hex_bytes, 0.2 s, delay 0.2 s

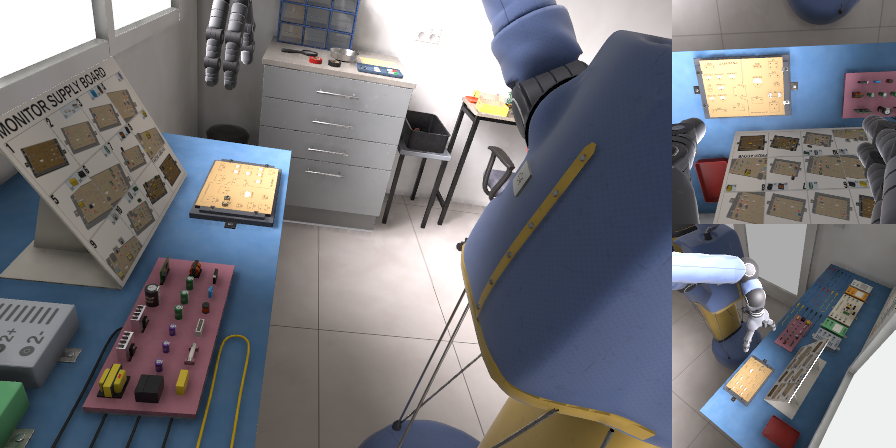R -150 199 797, 1 100 0, -6 0 -100, 152, tips 0 -89 177, 15 88 179, -15 88 179. Camera 531, 9 53 84, 99 -17 0

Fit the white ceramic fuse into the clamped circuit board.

7FD8E984982A83262834280083F80080078C80080078C800
